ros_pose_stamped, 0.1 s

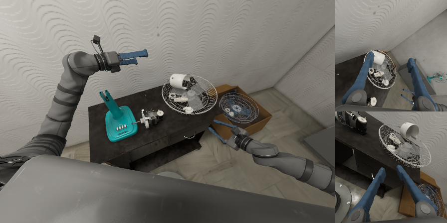R 435 -202 372, 67 55 -49, 74 -45 51, 35. L 603 239 645, 75 -62 -24, -39 -69 61, 105. Camera 92 12 942, 57 9 -81, 16 -99 0
right_pose: {position: {x: 0.4354, y: -0.2019, z: 0.3724}, orientation: {x: -0.685, y: -0.526, z: -0.503, w: 0.018}}
right_gripper: {position: 0.0351}
left_pose: {position: {x: 0.6034, y: 0.2386, z: 0.6452}, orientation: {x: 0.786, y: -0.007, z: 0.477, w: 0.393}}
left_gripper: {position: 0.1050}

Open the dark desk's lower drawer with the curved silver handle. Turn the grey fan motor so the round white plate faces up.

right_pose: {position: {x: 0.4295, y: -0.1904, z: 0.2907}, orientation: {x: -0.621, y: -0.612, z: -0.487, w: -0.055}}
left_pose: {position: {x: 0.6215, y: 0.2321, z: 0.6465}, orientation: {x: 0.769, y: 0.190, z: 0.431, w: 0.433}}
